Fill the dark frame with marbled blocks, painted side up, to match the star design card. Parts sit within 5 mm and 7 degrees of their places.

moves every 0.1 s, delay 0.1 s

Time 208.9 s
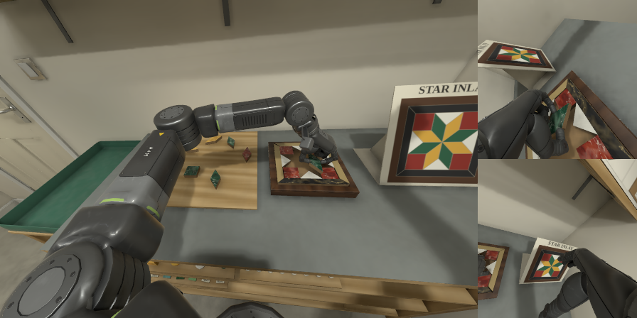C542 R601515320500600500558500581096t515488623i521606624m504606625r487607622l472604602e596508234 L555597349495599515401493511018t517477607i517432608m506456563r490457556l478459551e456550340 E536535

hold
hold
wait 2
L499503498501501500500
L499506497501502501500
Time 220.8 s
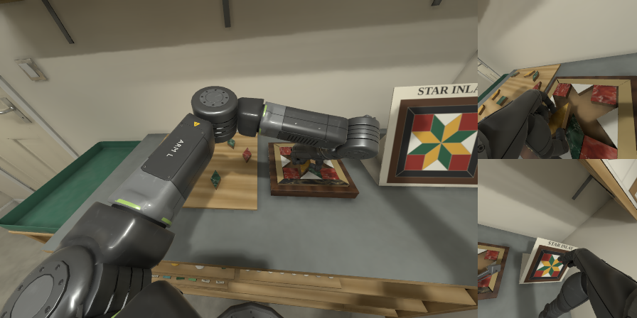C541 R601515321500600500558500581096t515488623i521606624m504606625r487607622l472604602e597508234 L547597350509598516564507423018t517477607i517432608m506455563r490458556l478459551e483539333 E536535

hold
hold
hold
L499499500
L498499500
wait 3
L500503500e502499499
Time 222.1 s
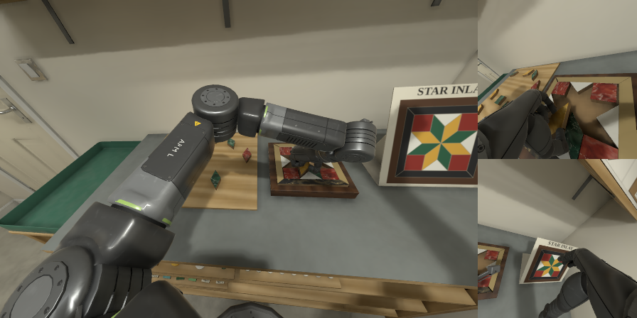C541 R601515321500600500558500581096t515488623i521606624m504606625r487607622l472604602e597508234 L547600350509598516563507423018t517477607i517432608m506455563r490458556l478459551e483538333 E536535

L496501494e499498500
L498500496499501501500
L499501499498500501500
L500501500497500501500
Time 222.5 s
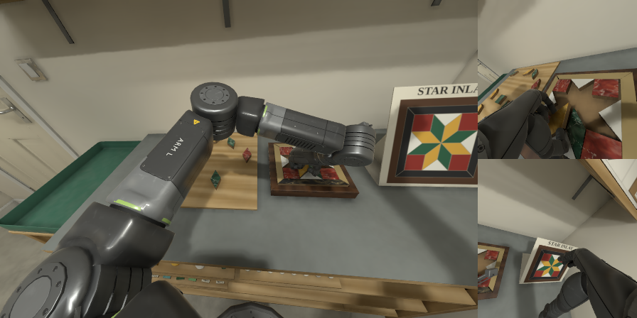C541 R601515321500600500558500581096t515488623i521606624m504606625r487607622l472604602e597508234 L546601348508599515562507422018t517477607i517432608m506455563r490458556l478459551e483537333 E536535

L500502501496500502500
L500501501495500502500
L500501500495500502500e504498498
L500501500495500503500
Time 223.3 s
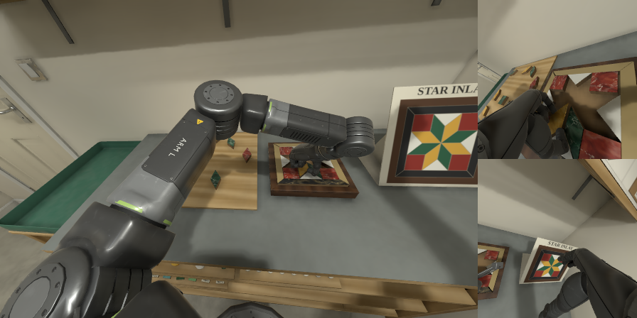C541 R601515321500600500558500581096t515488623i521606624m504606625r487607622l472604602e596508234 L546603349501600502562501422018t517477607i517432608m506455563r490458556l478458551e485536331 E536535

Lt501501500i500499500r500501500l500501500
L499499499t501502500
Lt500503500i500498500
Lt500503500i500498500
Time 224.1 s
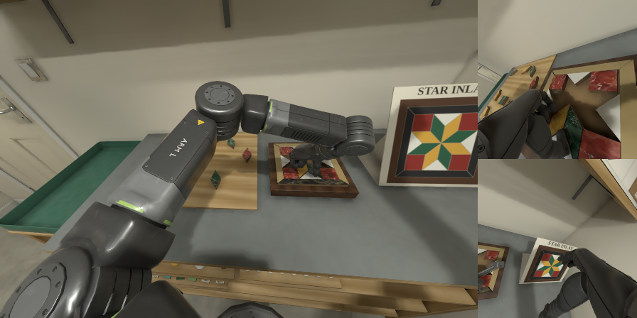C541 R601515321500600500558500581096t515488623i521606624m504606625r487607622l472604602e597508234 L546603349501600501562500422023t517480607i517427608m506457568r490460560l478460554e485536331 E536535

Lr500500502l501500502
Lm500500501r500500502
L499499499m500500502r500500502l500500502
Lm500500503r500500502l500500502
L498496500r500500502
L495490501r500500502l500500501
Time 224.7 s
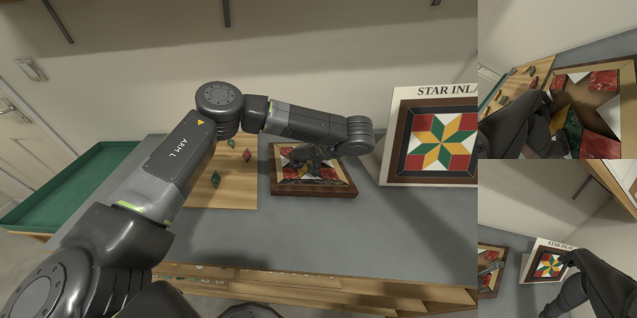C541 R601515321500600500558500581096t515488623i521606624m504606625r487607622l472604602e597508234 L546603349501600501562500422022t516479606i517427608m506457573r490460564l478461558e485536331 E536535

L486486505t500503500i499497500
L473487511500499500500
L460491518499497501500l501500501
L451494522499497501500e457494511
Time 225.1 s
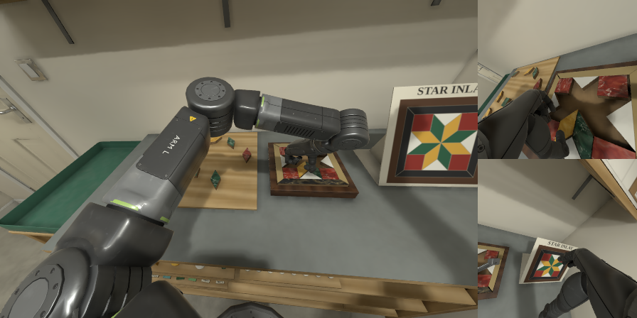C541 R601515321500600500558500581096t515488623i521606624m504606625r487607622l472604602e596508234 L541599351501600501563500422025t516481606i516425607m506456574r490460566l478461559e479534333 E536535

L448494524500497500500e453493509
L447494523500497500500e450496507
L447495523500497500500e451499505
L447495523500497501500e452499501
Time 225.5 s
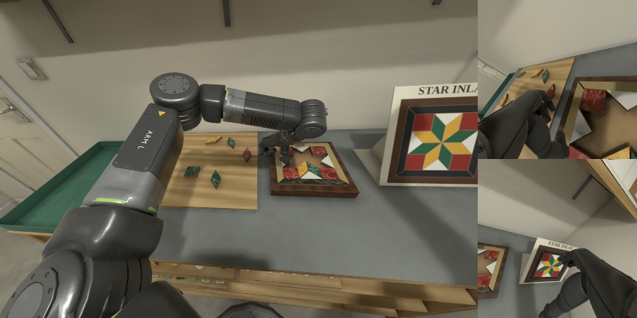C541 R601515320500600500558500581096t515488623i521606624m504606625r487607622l472604602e597508234 L521597361501600500566499425026t516482606i516425607m506456574r490460566l479461560e460532337 E536535

L447495523500497501500
L447496524500497501500
L447496524500497500500
L447496523500497500500e458505492
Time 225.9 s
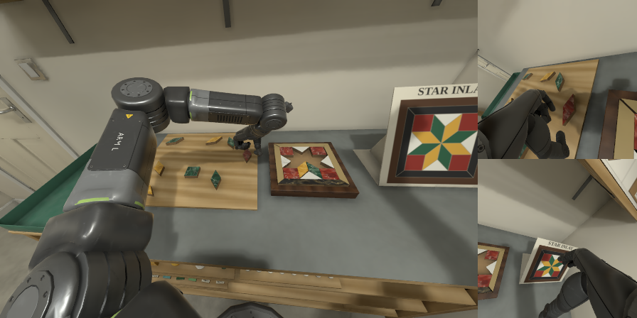C541 R601515321500600500558500581096t515488623i521606624m504606625r487607622l472604602e597508234 L499596371500600500569500428026t516482606i516425607m506456574r490460566l479461560e441533337 E536535

L447496523e459506490
L447497523501497501500e462507489
L447497523501497501500e465508488
L447498523500497501500
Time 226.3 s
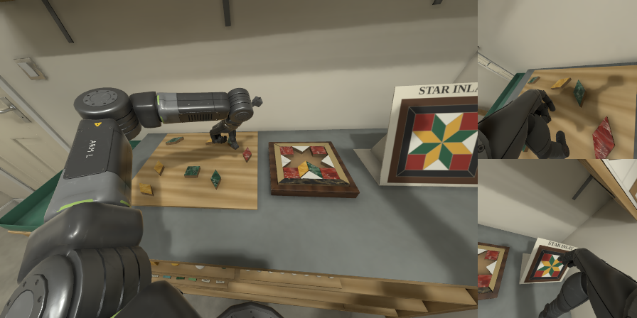C541 R601515321500600500558500581096t515488623i521606624m504606625r487607622l472604602e597508234 L478595380501600500571499430026t516482606i516424607m506456574r490460566l479461560e423535333 E536535

L448499523500497500500
L447500523
L447501523501497500500
L447501523e480508488
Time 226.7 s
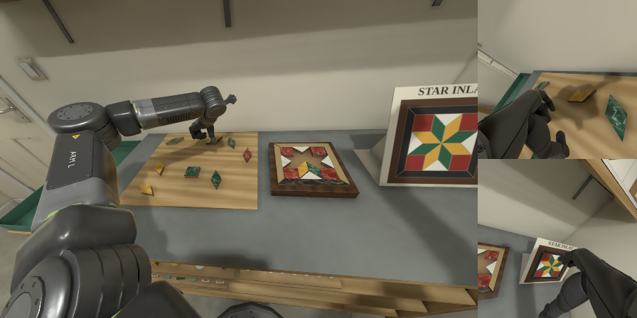C541 R601515321500600500558500581096t515488623i521606624m504606625r487607622l472604602e597508234 L456595391500600499574499433026t516482606i516424607m506456574r490460566l479461560e410540327 E536535

L448502523501497501500
L448503522
L448506522500497500500
L448507523500497500500
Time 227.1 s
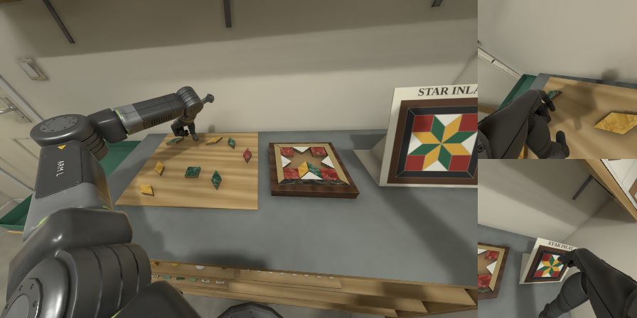C541 R601515321500600500558500581096t515488623i521606624m504606625r487607622l472604602e597508234 L435597401500600500576500436026t516482606i516424607m506456574r490460566l479461560e403544323 E536535

L452508521
L458508518501498501500
L467506514
L478504509
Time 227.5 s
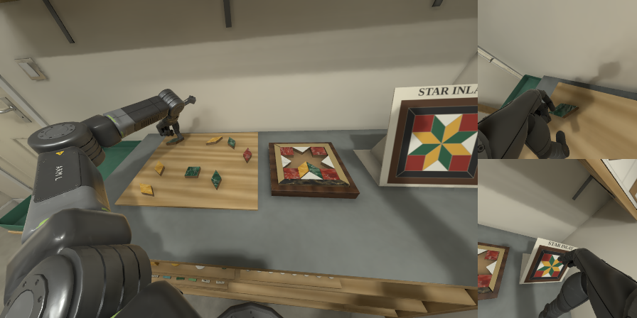C541 R601515321500600500558500581096t515488623i521606624m504606625r487607622l472604602e598508234 L415601409500600499579499438026t516482606i516424607m506456574r490460566l479461560e401547322 E536535

L488502505
L495501501501500500500
hold
hold
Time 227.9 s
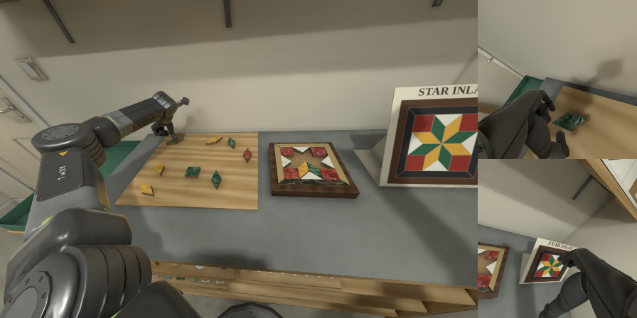C541 R602515321500600500558500581096t515488623i521606624m504606625r487607622l472604602e598508234 L408602412500600499579500438026t516482606i516424607m506456574r490460566l479461560e401548322 E536535

hold
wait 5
L502497498
hold
hold
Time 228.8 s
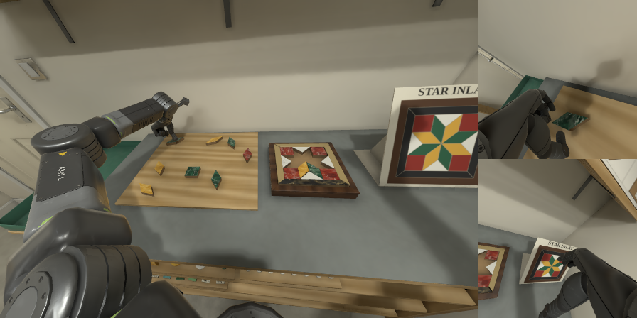C541 R602515321500600500558500581096t515488623i521606624m504606625r487607622l472604602e598508234 L408602412500600500579500439026t516482606i516424607m506456574r490460566l479461560e401548322 E536535

hold
L502501501
L505505504
L506510506
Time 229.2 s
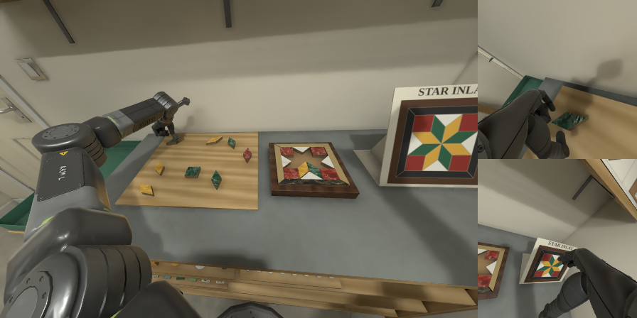C541 R602515321500600500558500581096t515488623i521606624m504606625r487607622l472604602e598508234 L409603413500600500579500439026t516482606i516424607m506456574r490460566l479461560e401548322 E536535

L505513505
L503512502
L501509499
L500505498
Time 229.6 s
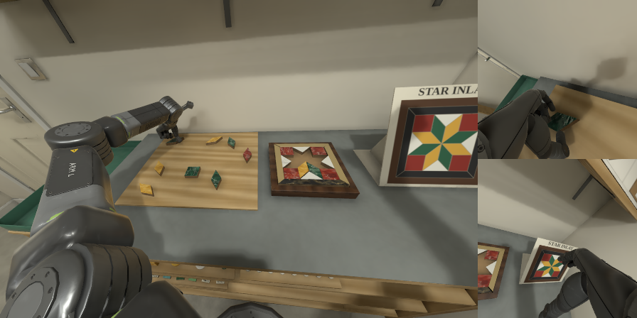C541 R601516321500600500558500581096t515488623i521606624m504606625r487607622l472604602e597508234 L411608415500600500579500439026t516482606i516424607m506456574r490460566l479461560e404548324 E536535

hold
hold
Lt500498500i500503500
Lt500496500i500505500
Li501505500
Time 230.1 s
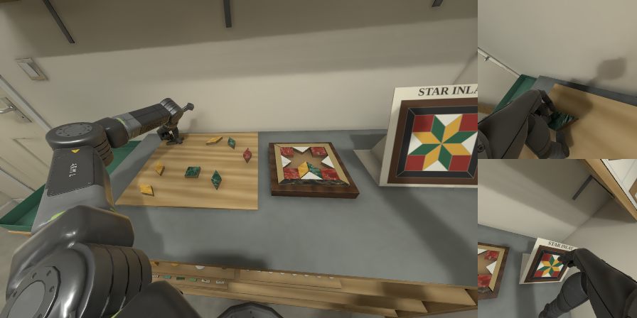C541 R602515321500600500558500581096t515488623i521606624m504606625r487607622l472604602e598508234 L411609415500600500579500439026t516481606i516425608m506456574r490460566l479461560e404549325 E536535

Lt501497500i501505500
Li501505500
Lt500501500i499500500
Lt499499499i500503498r500500499l500500499
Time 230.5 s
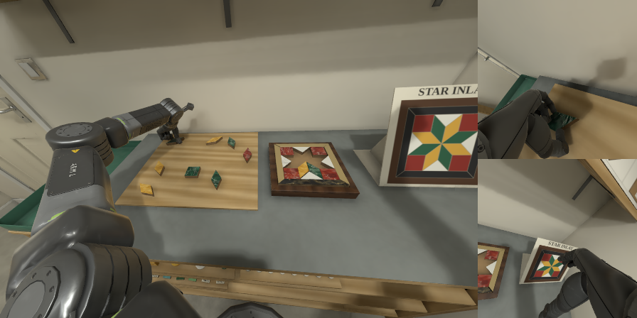C541 R602515321500600500558500581096t515488623i521606624m504606625r487607622l472604602e598508234 L411609415500600500579500439019t517478606i517431608m506456574r490460566l479461560e404549325 E536535

Lt500494498i501507497m500500497r500500497l500500497
L500497499t501490498i502510496
L500491499m500500497r500500497l501500497
L502484498t501489497i502511496m500500497r500500497l501499497
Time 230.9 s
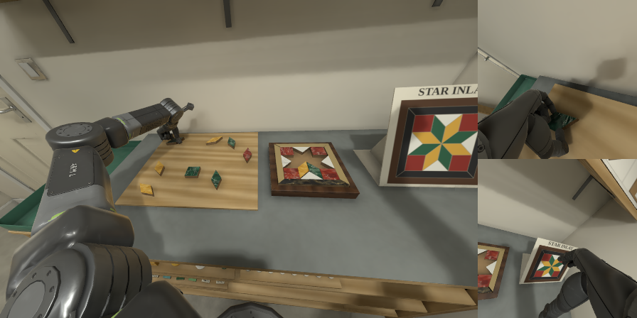C541 R602515321500600500558500581096t515488623i521606624m504606625r487607622l472604602e598508234 L411609415500600500579500439018t517477606i517432607m506456571r490460564l479461557e404549325 E536535

L512478493500501500500m500500497
L523477488i501512496m500500497r500500497l500500498
L537479482t500489496i502512496m500500497l500500498
L546483478500501500500m500500497r500499497l500500498e502494501
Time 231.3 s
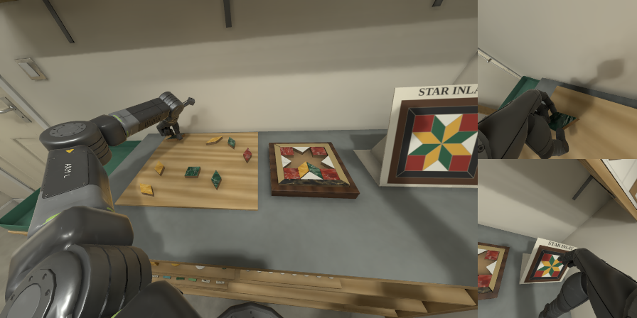C541 R602515321500600500558500581096t515488623i521606624m504606625r487607622l472604602e598508234 L415602413500600500578500438018t517477607i517432608m506456568r490460560l479460554e404547324 E536535

L551486476e505492503
L551488475m500499497r500499498l500499498e510492506
L552490475500500499500e514491507
L553491475e516490508
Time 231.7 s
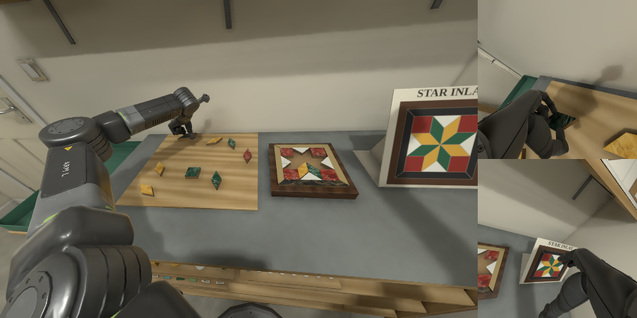C541 R602516321500600500558500581096t515488623i521606624m504606625r487607622l472604602e598509234 L434597405500600500578500437018t517477607i518432608m507456564r490459558l479460552e405545325 E536535

L552492475500501499500r499499499l500499499e518491510
L552492474e521492511
L552492475500501499500e525490512
L552493475e527490512
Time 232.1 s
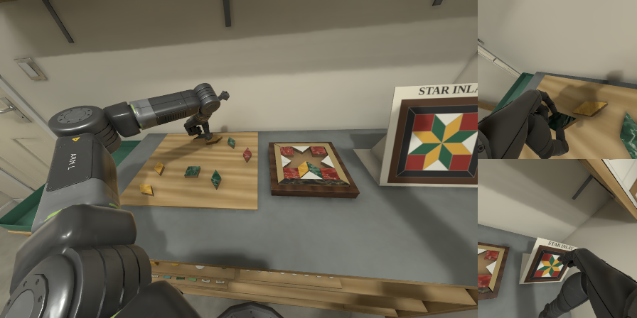C541 R601515321500600500558500581096t515488623i521606624m504606625r487607622l472604602e597508234 L455593394501600501577500437018t517477607i518432608m507455563r490458556l478458551e412541328 E536535

L551495475500501498500e530490512
L551495475e531491511
L552496475501501498500e533491510
L552497475501502498500e536493510
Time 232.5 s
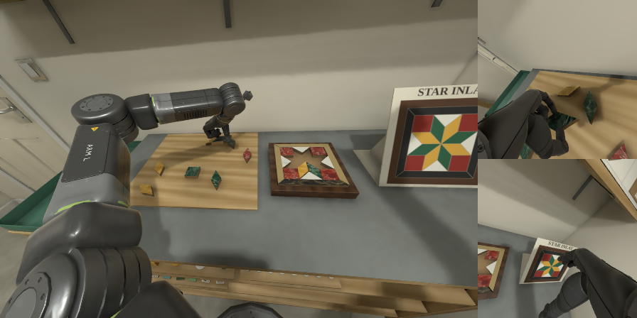C541 R601516321500600500558500581096t515488623i521606624m504606625r487607622l472604602e597508234 L476592385503600502577499436018t517477607i518432608m507455563r490458556l478458550e424537333 E536535

L552497475501503498500e536493508
L552497475501503497500e538494507
L551500476501503497500e539497506
L551500476501503496500e540497504
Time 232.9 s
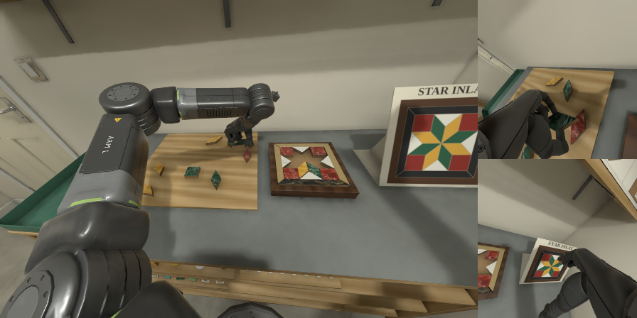C541 R601515321500600500558500581096t515488623i521606624m504606625r487607622l472604602e597508234 L497591375505600503574498433018t517477607i518432608m507455563r490458556l478458550e438534337 E536535

L551503476501504496500e541498502
L551503476502505496500
L551505476502505496500
L549506477502505495500
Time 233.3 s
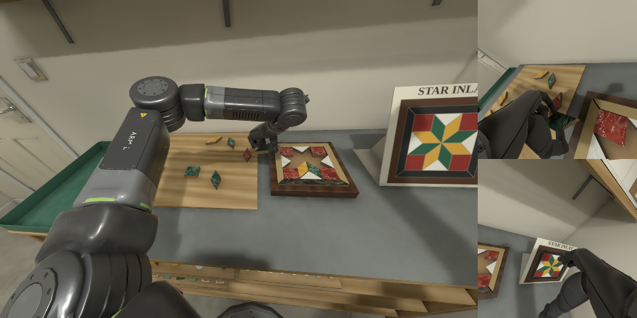C541 R601515321500600500558500581096t515488623i521606624m504606625r487607622l472604602e597508234 L518593366510599505571496429018t517477607i518432608m507455563r490458556l478458550e454533337 E536535

L545507479501505496500
L537507483501505497500e531502495
L527506487501504497500e523503496
L517504491e515502497
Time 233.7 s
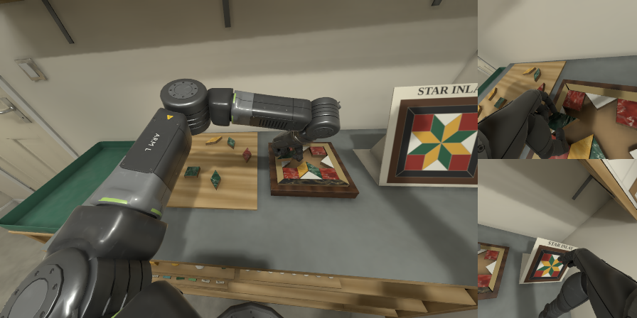C541 R601515321500600500558500581096t515488623i521606624m504606625r487607622l472604602e597508234 L537596358515599506565494425018t517477607i518432608m507455563r490458556l478458550e468535336 E536535

L508502495500501499500
hold
hold
hold
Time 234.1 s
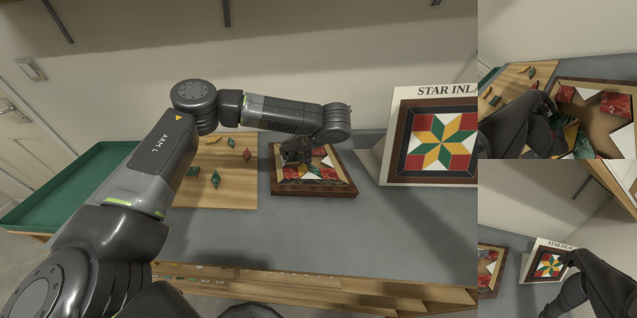C541 R601515321500600500558500581096t515488623i521606624m504606625r487607622l472604602e597508234 L542597356517598506564493423018t517477607i518432608m507455563r490458556l478458550e472535336 E536535

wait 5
L498499500
hold
hold
hold
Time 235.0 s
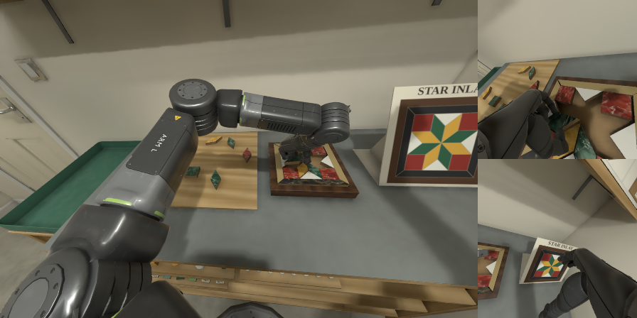C541 R601515321500600500558500581096t515488623i521606624m504606625r487607622l472604602e597508234 L541597356517598506564493423018t517477607i518432608m507455563r490458556l478458550e472535336 E536535

L499503499500499500500
L498506498500498500500
L496508498
L495506498
L494503498
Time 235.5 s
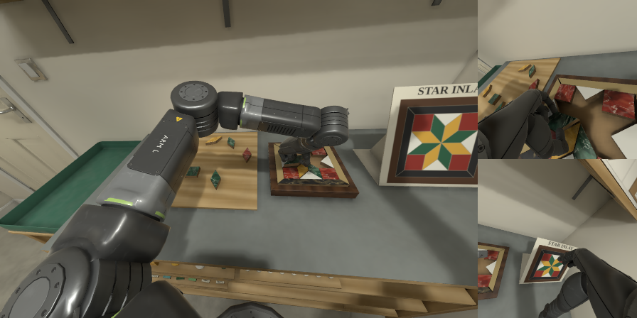C541 R601515321500600500558500581096t515488623i521606624m504606625r487607622l472604602e597508234 L541599356517598506565493424018t517477607i518432608m507455563r490458556l478458550e472536336 E536535

L494501498
L496500498500500501500
L498501499499500502500
L499502499499500503500
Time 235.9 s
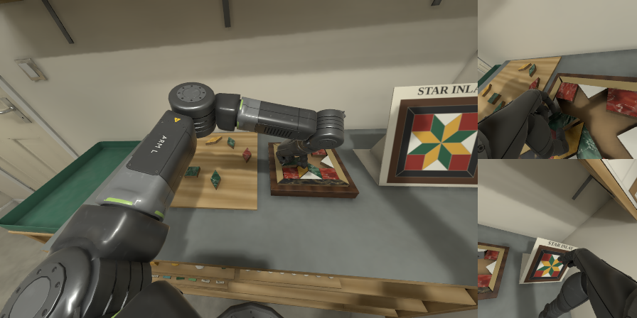C541 R601515321500600500558500581096t515488623i521606624m504606625r487607622l472604602e597508234 L539601355517598506565493424018t518477607i518432608m507455563r490458556l478458550e470537336 E536535

L499502500499500504500
L500502500499500505500
L500502500498500506500
L500502500498500506500
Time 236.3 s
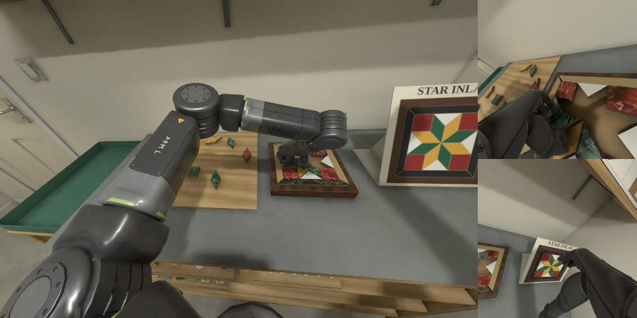C541 R601515321500600500558500581096t515488623i521606624m504606625r487607622l472604602e596508234 L539602355512599504565496424018t518477607i518432608m507455563r490458556l478458550e473537336 E536535

L500501500498500506500
L500501499499500505500
L500500499499500504500t500492497i501509496r500499500
L500500499t500497499i500503499
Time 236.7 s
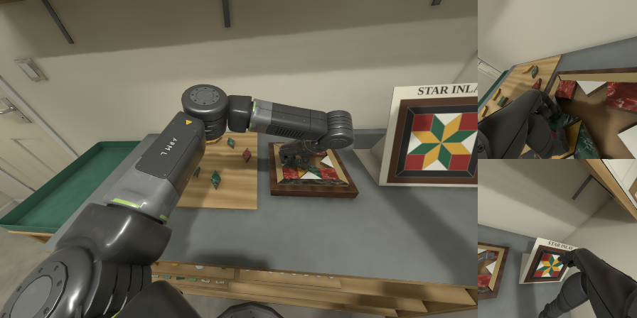C541 R601515321500600500558500581096t515488623i521606624m504606625r487607622l472604602e596508234 L539603355503600502566499425018t518477607i518432608m507455563r490458556l478458550e477538335 E536535

Lt500501500i500499500r500501500
Lt500502500r500501500
L499500500500500500500t500503500i500498500
Lt500503500i500497500
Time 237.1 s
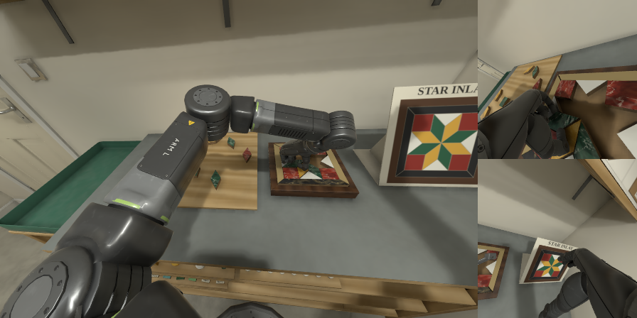C541 R601515321500600500558500581096t515488623i521606624m504606625r487607622l472604602e597508234 L539603355501600501566500425019t518478607i518431608m507455563r490458556l478458550e479538334 E536535

Lt500503500i500496500
L500499499
Lt499502500i499497501
hold
Lt499501501
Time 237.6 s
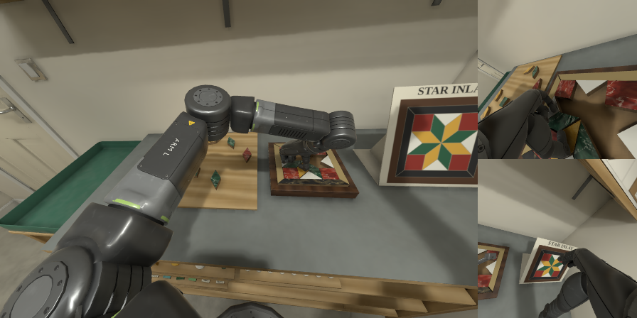C541 R601515321500600500558500581096t515488623i521606624m504606625r487607622l472604602e597508234 L539603355501600501566500425025t518481607i518428608m507455563r490458556l478458550e479538334 E536535

Lt500499500
Lt501498500i500499501
hold
L498497500i500499501
L496491501500501500500
L489487506500504500500t499503500i499495500m500501504r500500503l501502502
L478486514500507500500i499497499m500502507r500501504l501502505
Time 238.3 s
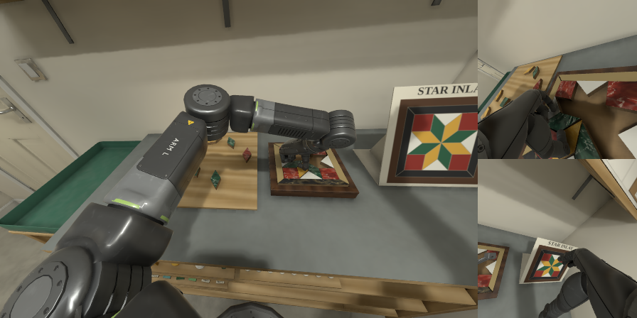C541 R601515321500600500558500581096t515488623i521606624m504606625r487607622l472604602e596508234 L539602356501600501565500424024t518480607i517427609m507455563r490458556l478458550e478538334 E536535

L466490521500510500500m500502507r500503504l500501504e462492508
L458492526499511500500m500500506r500501506l500501506e453491507
L454494529499512500500t499500500m500499504
L452495530500512501500m500499503
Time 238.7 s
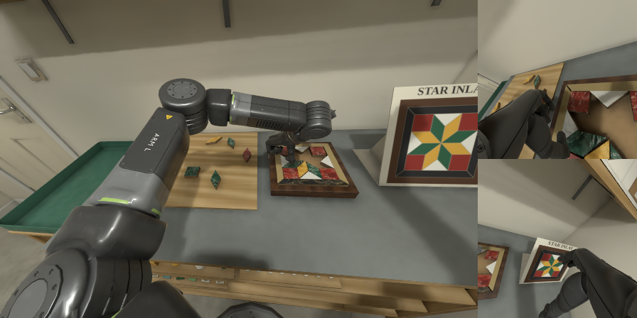C541 R601515321500600500558500581096t515488623i521606624m504606625r487607622l472604602e597508234 L527598363501600500556500417027t517483607i516424608m507457571r490461562l478461556e463534337 E536535

L452496530500511501500r500500502l501500502
L454496530500510500500e450502497
L454496530500510500500r500500501
L453497529500510501500
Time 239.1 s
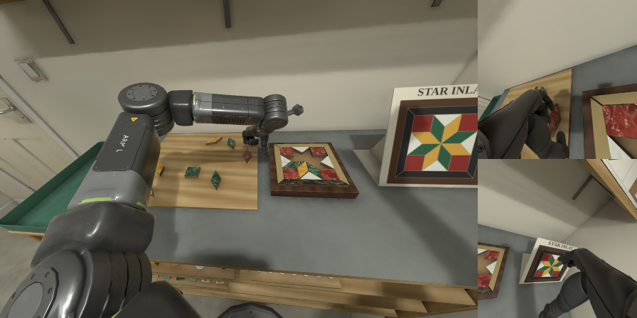C541 R601516321500600500558500581096t515488623i521606624m504606625r487607622l472604602e597508234 L508597376501600500542499409027t516483607i516424608m507456574r490460566l479461560e442535337 E536535

L453497529501509500500
L454499529501508500500e461509488
L454500530500507500500e465508488
L454501529500507500500e469509488
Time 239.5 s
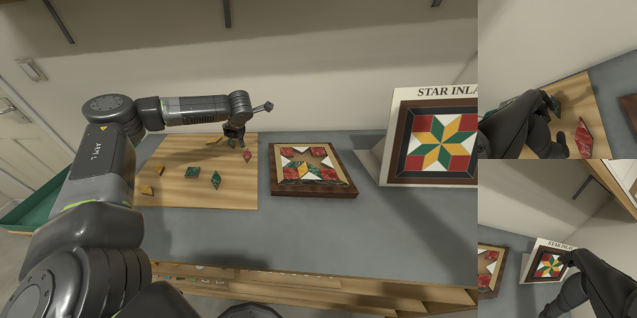C541 R601516321500600500558500581096t515488623i521606624m504606625r487607622l472604602e597508234 L489596389500600500529500404027t516483607i516424608m507456574r490460566l479461560e423539334 E536535

L454503529501506500500e472511489
L454505529501505500500e477511490
L457508527501504500500e483510492
L463510523500503500500
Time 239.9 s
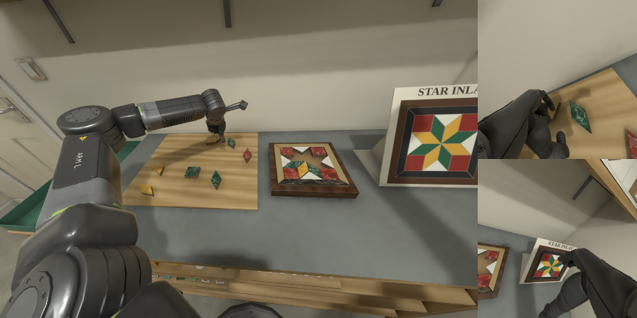C541 R601515321500600500558500581096t515488623i521606624m504606625r487607622l472604602e597508234 L471598401500600500521500402027t516483607i516424608m507456574r490460566l479461560e412542329 E536535

L472509516
L481506511
L490502506
L496500502501500500500
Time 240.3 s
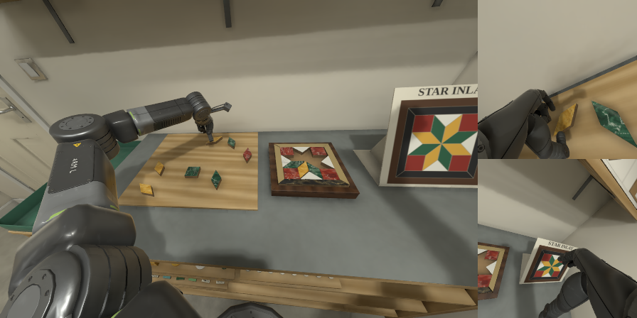C541 R601516321500600500558500581096t515488623i521606624m504606625r487607622l472604602e597508234 L458602409500600499518499402027t516483607i516424608m507456574r490460566l479461560e408545327 E536535

hold
L500498498
hold
hold
